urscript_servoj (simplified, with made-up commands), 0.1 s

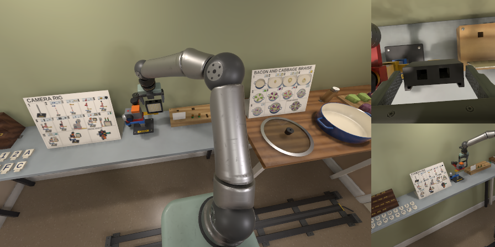R joints 9 41 48 86 -44 58 50, 625 215 213, 25 0 -97, 0 -100 0, 99. Torso joints 535. Base. Camera 8 137 722, 64 -11 -76, -17 -99 0
servoj([0.1536, 0.7157, 0.8416, 1.4929, -0.7659, 1.0113, 0.8763])
rq_move(26)
set_torso([0.535])
set_base([0.000, 0.000, 0.0000])

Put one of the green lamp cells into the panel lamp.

servoj([0.1678, 0.6893, 0.8588, 1.4600, -0.7292, 1.0603, 0.8358])
rq_move(119)
